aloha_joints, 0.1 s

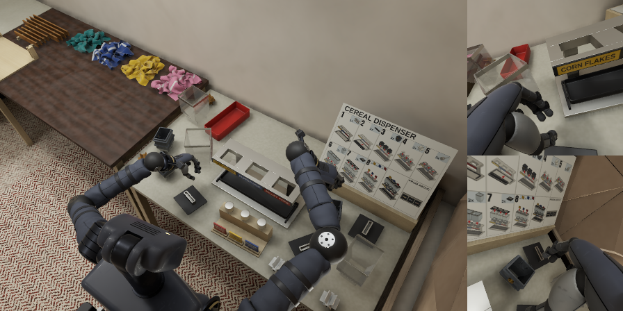R joints 104 20 -101 68 69 -98 101, 673 -188 257, -1 1 -100, 54 -84 -1, 82, tips 15 -2 124, 24 95 126, 7 95 125, -10 40 66, -21 39 60. L joints 19 58 -17 116 51 -66 48, 534 295 120, 9 -34 -94, -99 -16 -4, 21, tips 15 -29 124, 23 -64 125, 6 -65 125, -10 -40 66, -22 -39 60. Torso joints 614. Base. Camera -66 -384 1337, 49 38 -78, 57 -82 -5
[0.337, 1.005, -0.291, 2.017, 0.892, -1.146, 0.844, 0.22, 0.015, -0.029, 0.124, 0.023, -0.064, 0.125, 0.006, -0.065, 0.125, -0.010, -0.040, 0.066, -0.022, -0.039, 0.060, 1.824, 0.352, -1.764, 1.187, 1.205, -1.709, 1.766, 0.85, 0.015, -0.002, 0.124, 0.024, 0.095, 0.126, 0.007, 0.095, 0.125, -0.010, 0.040, 0.066, -0.021, 0.039, 0.060, 0.614, 0.000, 0.000, 0.000]

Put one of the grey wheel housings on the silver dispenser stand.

[0.337, 1.005, -0.292, 2.016, 0.892, -1.145, 0.843, 0.22, 0.014, -0.028, 0.124, 0.024, -0.065, 0.125, 0.006, -0.065, 0.125, -0.010, -0.040, 0.066, -0.022, -0.039, 0.060, 1.742, 0.334, -1.782, 1.065, 1.165, -1.676, 1.811, 0.85, 0.015, -0.001, 0.125, 0.024, 0.095, 0.126, 0.007, 0.095, 0.125, -0.010, 0.040, 0.066, -0.021, 0.039, 0.060, 0.614, 0.000, 0.000, 0.000]
